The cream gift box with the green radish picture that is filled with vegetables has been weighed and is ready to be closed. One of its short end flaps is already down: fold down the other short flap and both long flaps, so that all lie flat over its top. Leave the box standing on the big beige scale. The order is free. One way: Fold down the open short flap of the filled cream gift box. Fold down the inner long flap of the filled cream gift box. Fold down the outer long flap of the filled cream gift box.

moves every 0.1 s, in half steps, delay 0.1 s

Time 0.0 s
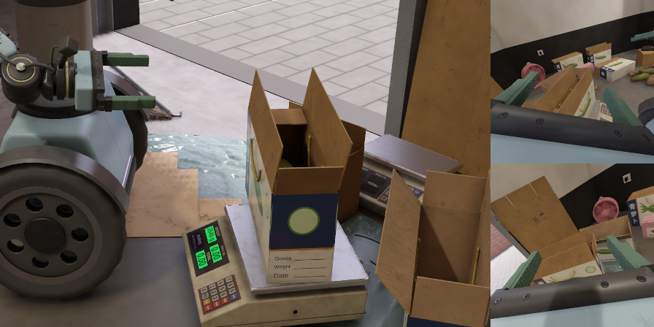C527 R462635584597507521519526405110e356587602 L474625708554508416423543453110e373599746

hold
R500504500 L500504500
R500516500e500516500 L500516500e500516500
R500532500e500534500 L500532500e500534500
R500546500e502544500 L500546500e500544500
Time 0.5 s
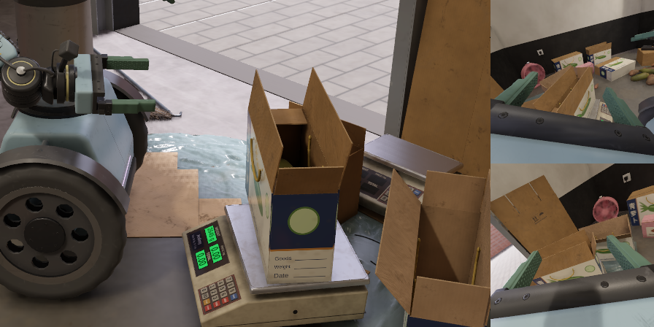C527 R462638584597507521519526405110e356589602 L474628708554508416423543453110e373600746

R500552500e504546501 L500552500e502544498
R500548500e504546501 L500548500e502542498
R500542500e500542502 L500542500e500542500
R500540500e498540500 L500540500e500542502
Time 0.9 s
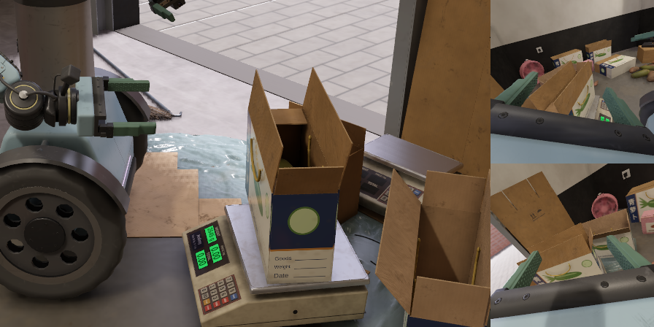C527 R462648584597507521519526405110e357599602 L474638708555508417423543453110e374610746

R500542500e500542500 L500542500e500542500
R500540500e500540498 L500540500e500542500
R500538500e498540498 L500538500e498540500
R500528500e491536497 L500528500e496540503
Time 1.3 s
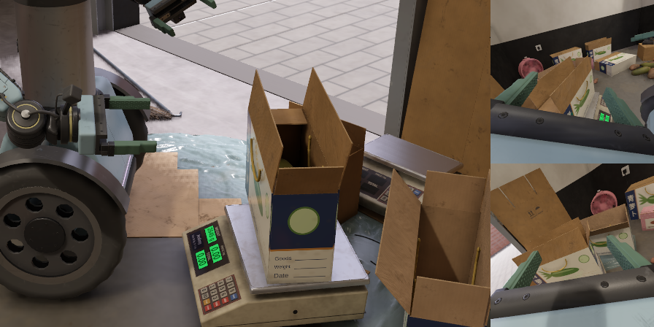C527 R462657584597507521519526405110e357608602 L474647708554508416423543453110e374619746

R500514500 L500514500
hold
L500500500
hold
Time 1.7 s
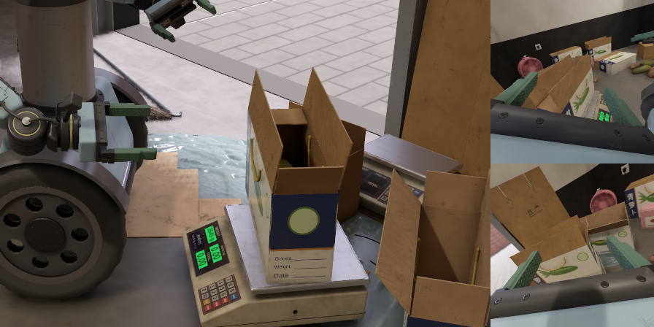C527 R462660584597507521519526405110e356612602 L474650708554508416423543453110e373624746

hold
R515498506497502507460
R532496513492502515460
R549492519487502524460
R560490523486504528460
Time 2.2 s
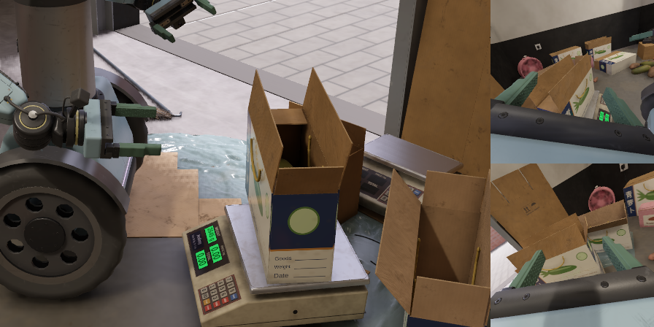C527 R465660585597513520517525405089e356611600 L474650708554508416423543453110e373624746

R564490525484504529460
R566488524486506528460
R566488524486506530460e600448331
R562490525484506531469
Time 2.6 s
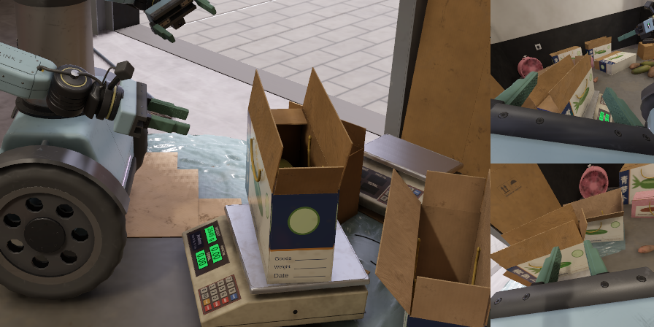C527 R479657591593535515510517402031e362605578 L474650708554508416423543453110e373624746

R560494521483504533500
R560494519483504533500
R557498518483504533500
R553498518483504533500
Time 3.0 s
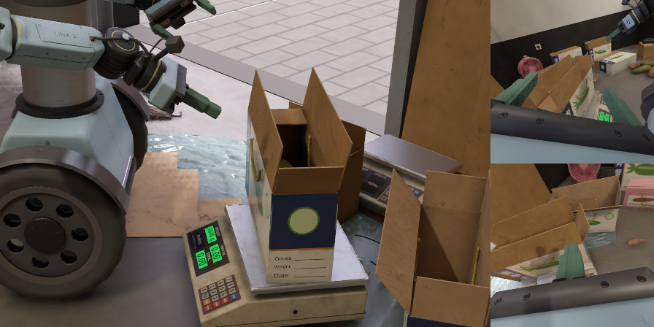C527 R493655596583556507503507400000e392597553 L474650708554508417423543453110e373624746

R551498519483504533500
R552500521485504533500
R564502525488504528500
R577506531489504522500
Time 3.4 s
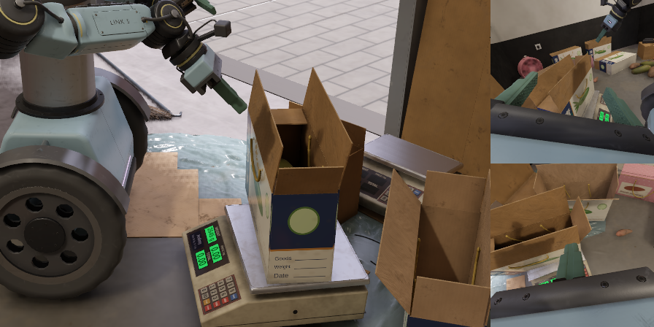C527 R505655600567574496499495400000e413600554 L474650708555508417423543453110e373624746

R584518534491504520500
R582526532491502522500
R569526526491502520500
R550522521492502513500e557514558
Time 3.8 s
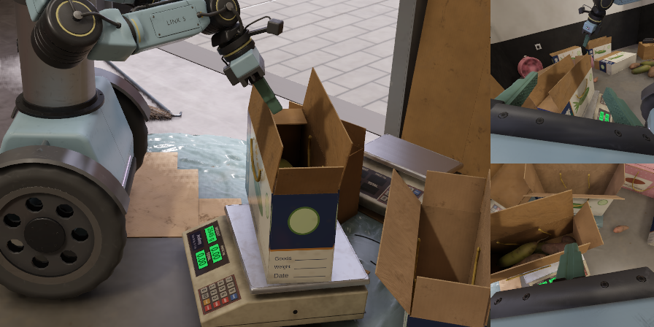C527 R522659607554584488499487401000e434608568 L474650708555508417423543453110e373624746

R526512512495502507500
R510504502
R502500498500500500500
R500500500
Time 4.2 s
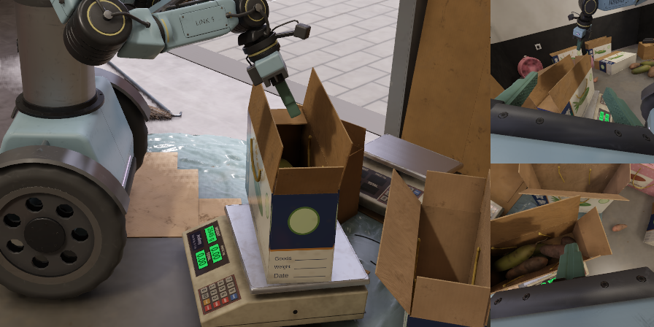C527 R529662610548587484498483402000e442610576 L474650708555508417423543453110e373624746

R500500500
R500516502
R502538502
R503560504
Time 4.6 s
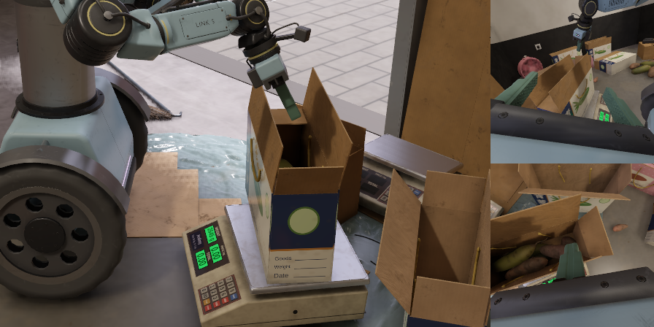C527 R529665610547587484499483402000e442610577 L474650708554508416423543453110e373624746

R499570506
R478554503
R455526499
R442506493
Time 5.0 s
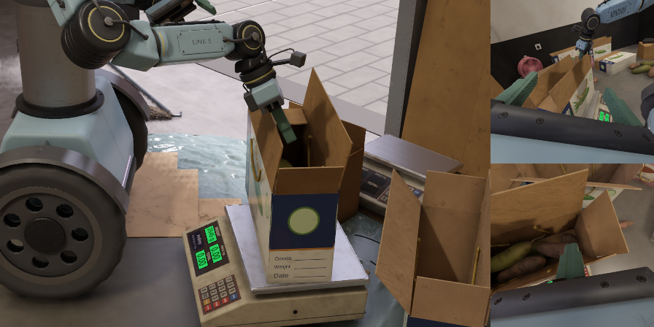C527 R526677611547587484499483402000e440613580 L474650708554508416423543453110e373624746

R444498490
R491492469
R548486444e519484489
R578484430
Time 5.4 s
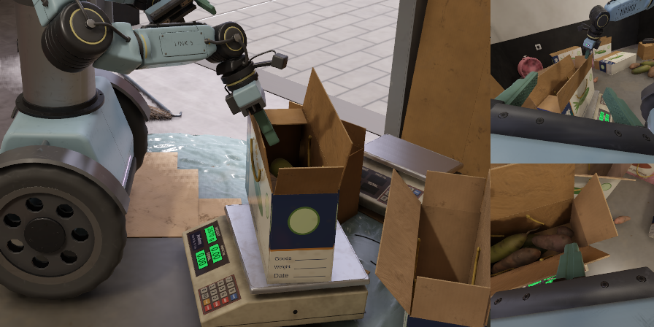C527 R521676606548586484499483402000e434613574 L474650708554508416423543453110e373624746

R578484430
R571486421
R560494414
R539520423
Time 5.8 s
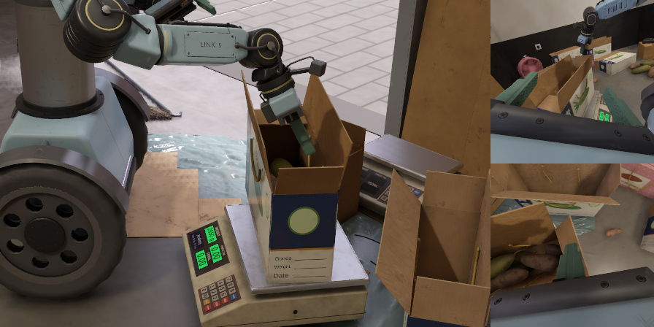C527 R537673589547587484499483402000e442608573 L474650708554508416423543453110e373624746

R524546444
R509566478
R501568508
R496536539
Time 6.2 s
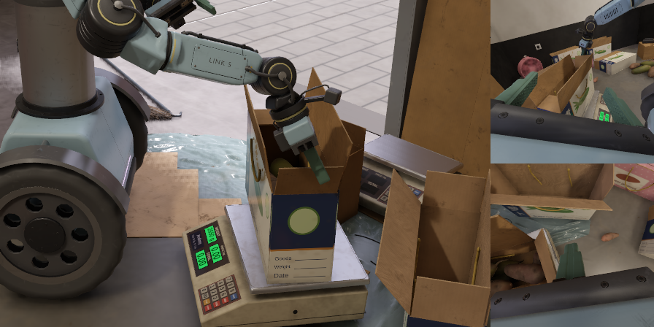C527 R541683580547587484499483401000e447606576 L474650708555508417423543453110e373624746

R493494560
R492476570
R493480572
R495494576e501518530
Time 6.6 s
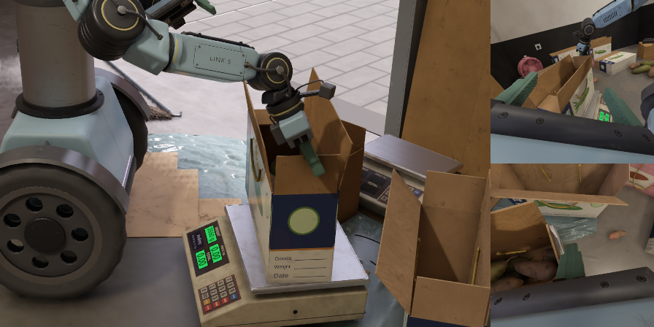C527 R540683592548586484499483402000e447609580 L474650708554508416423543453110e373624746

R497508575e504520542
R503524570
R508534564
R510542551
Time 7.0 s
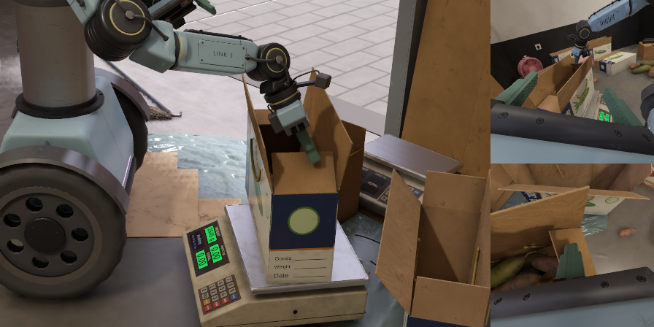C527 R540686608548587484499483402000e448613588 L474650708554508416423543453110e373624746

R509546535
R508538523
R506526513
R503516508
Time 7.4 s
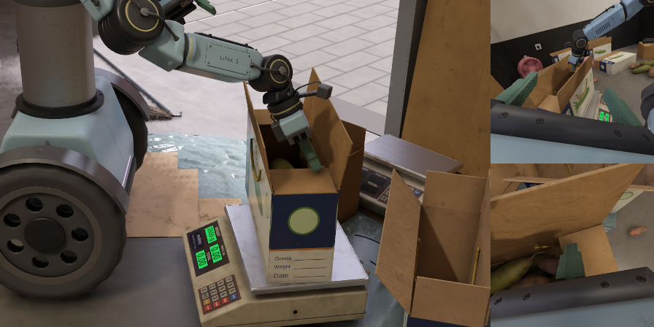C527 R542695615548587484499483401000e453614599 L474650708555508417423543453110e373624746

hold
R500500500
hold
hold
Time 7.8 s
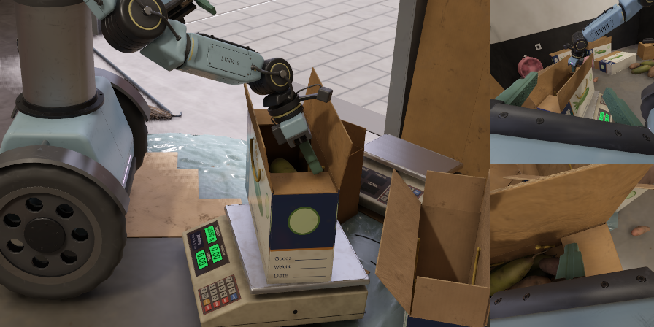C527 R542696616548587484499483401000e454614601 L474650708554508417423543453110e373624746

hold
R490478501502500500500
R479452505
R467430507502500500500
R461414510504498499500
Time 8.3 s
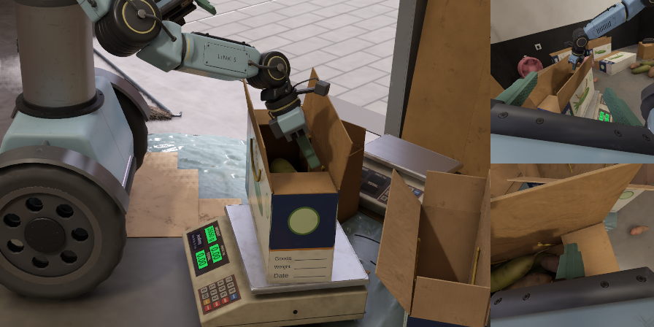C527 R540691616548587485499484401000e451615596 L474650708554508416423543453110e373624746

R453410509504498499500
R443414509506498499500e457498446
R427434509510498500500
R412456507512498500500
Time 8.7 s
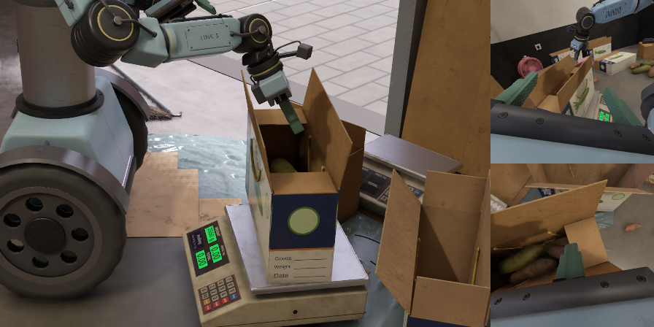C527 R530672618549587488500487401000e442614583 L474650708554508416423543453110e373624746

R402482507514496498500
R402502507514496498500
R426534507512498500500e438504475
R462556506508498501500e460512500
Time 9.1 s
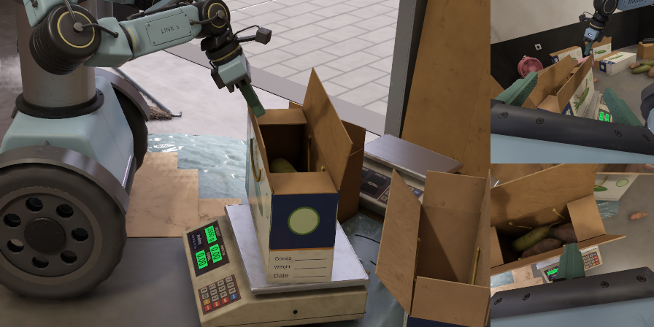C527 R510666620550587498502496400000e427613571 L474650708554508416423543453110e373624746

R505558505
R539544504
R560524507
R570508508
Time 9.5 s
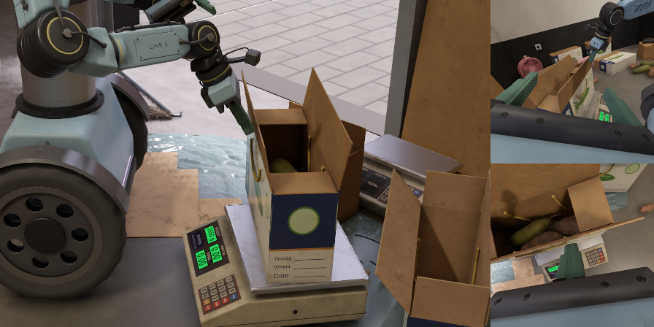C527 R509677621550587501503500400000e425616574 L474650708554508416423543453110e373624746

R572508507
R570520508
R562536507
R554546506
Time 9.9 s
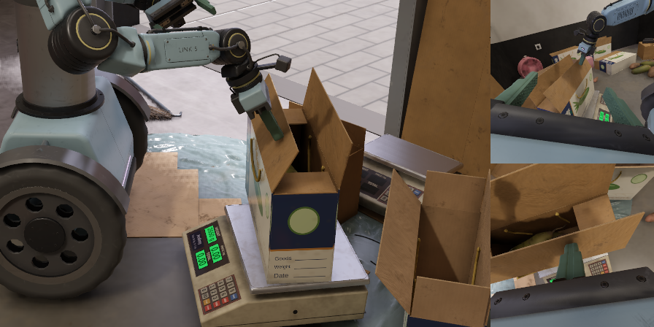C527 R524681622550587501503500400000e436616582 L474650708555508417423543453110e373624746

R537552505
R525550502
R514542502
R508530501
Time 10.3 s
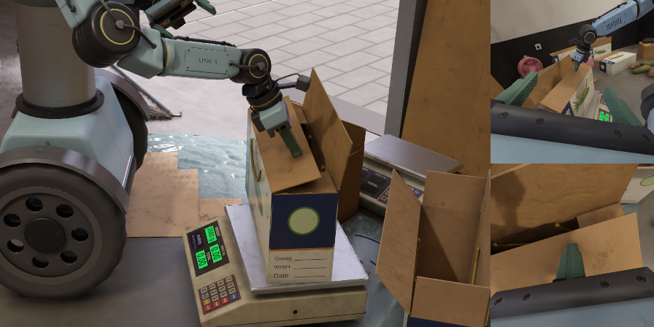C527 R532691623550587502503500400000e444617591 L474650708555508417423543453110e373624746

R502514500
R500504500
hold
hold
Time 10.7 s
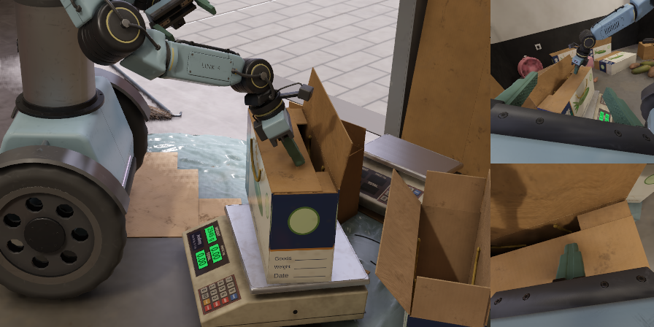C527 R533695624550587502503500400000e445617593 L474650708554508417423543453110e373624746

R508480501
R516454502
R527424502e510488484
R533410501
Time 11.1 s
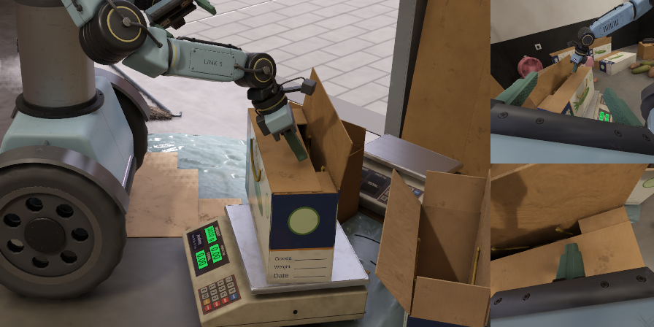C527 R535691624550587501503500400000e446616592 L474650708554508416423543453110e373624746

R541404504
R549410505500498500500
R568432508
R584458510
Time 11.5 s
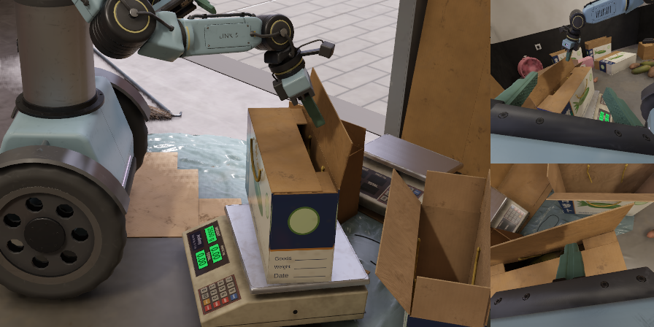C527 R544671624550587502503500400000e452611589 L474650708554508416423543453110e373624746

R587496511
R572528507
R531552503
R490558500
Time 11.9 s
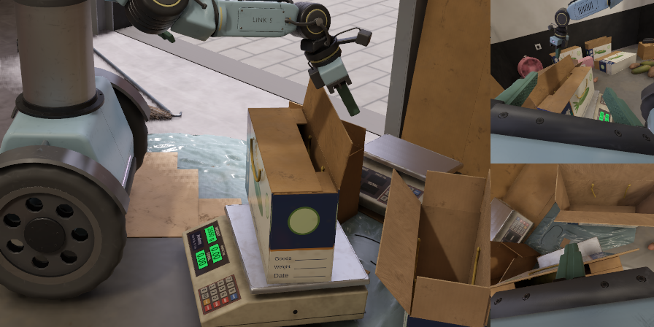C527 R561669626549587502504500400000e466603602 L474650708554508417423543453110e373624746

R455540495
R434512492
R424504489
R422512490
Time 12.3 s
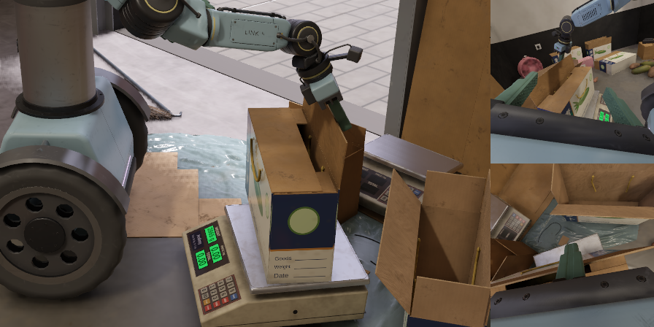C527 R554676626550586502504500400000e460608599 L474650708555508417423543453110e373624746

R426522491e437530461
R432532494
R441544495
R448552494
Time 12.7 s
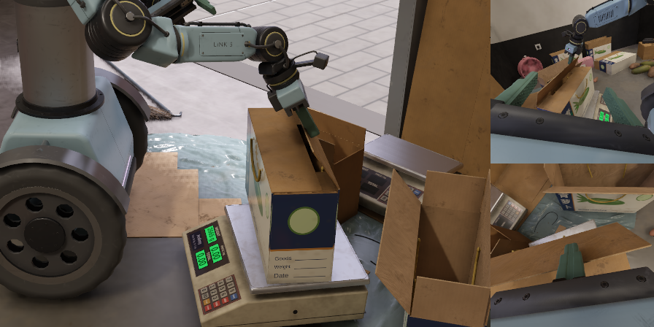C527 R538680624550587502504500400000e447614589 L474650708554508416423543453110e373624746

R463552495
R480548499
R488540500
R492530499
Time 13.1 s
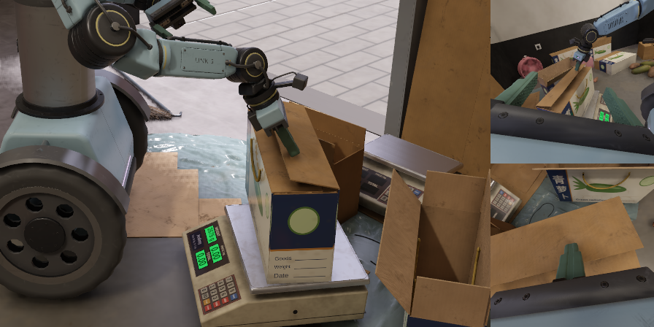C527 R530691623550587502504500400000e441617589 L474650708554508416423543453110e373624746

R496516499
hold
hold
R492484499500500500540
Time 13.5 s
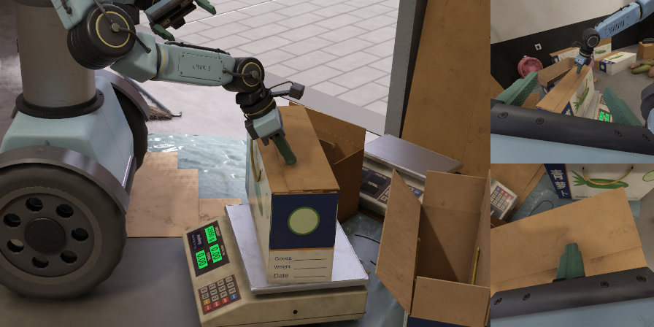C527 R529694623550587502504500400000e441618590 L474650708554508416423543453110e373624746

R482460499500500500540
R475434498500500500540
R469420499500500500540e473492457
R467414499500500500540e473490457
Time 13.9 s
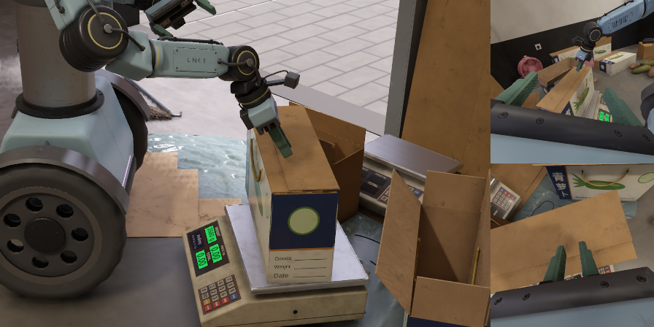C527 R526686623550587502504500400030e438617584 L474650708554508416423543453110e373624746

R467414499500500500540e480486461
R473428498500500500540
R480448499500500500537
R488472500
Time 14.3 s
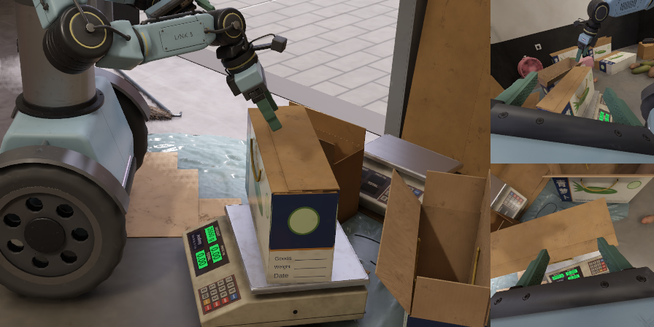C527 R519669622551586502504500400088e433614576 L474650708554508416423543453110e373624746

hold
hold
hold
hold
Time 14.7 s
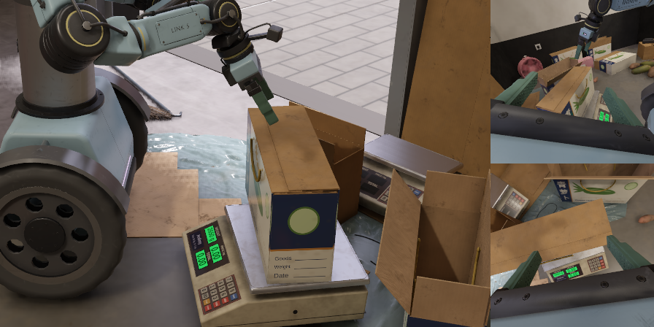C527 R518665622550586502504500400110e432614574 L474650708554508416423543453110e373624746

hold
hold
hold
hold
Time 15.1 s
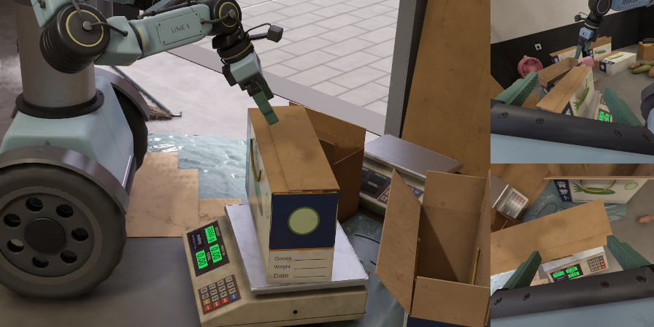C527 R518665622550586502504500400110e432614574 L474650708554508416423543453110e373624746

hold
hold
hold
hold
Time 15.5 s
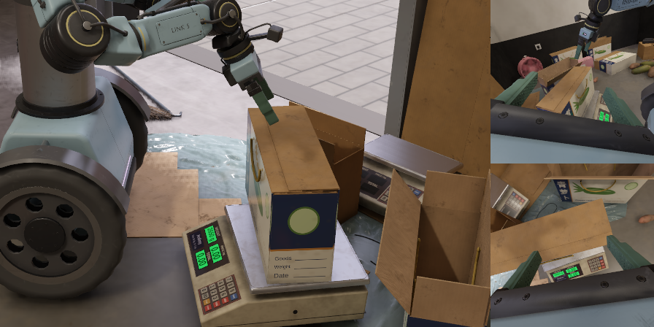C527 R518665622550586502504500400110e432614574 L474650708554508416423543453110e373624746

done
